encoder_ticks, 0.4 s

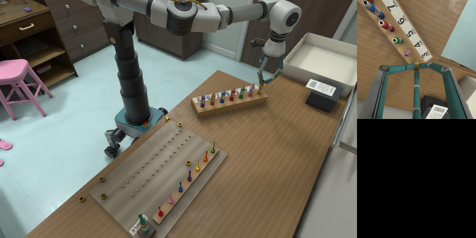R joints 75 -6 -75 43 68 -88 -21, 707 75 120, 0 3 -100, 37 93 3, 12, tips 0 -12 199, 10 6 199, -11 7 198. Torso joints 395. Base. Camera 724 -790 724, -31 60 -74, 89 45 -1
2902,1977,1197,2542,2818,1043,1813,12,0,-12,199,10,6,199,-11,7,198,395,0,0,2048

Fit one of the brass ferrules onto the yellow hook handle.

2898,1973,1195,2533,2817,1049,1809,17,0,7,191,-18,-10,185,16,-9,185,395,0,0,2048
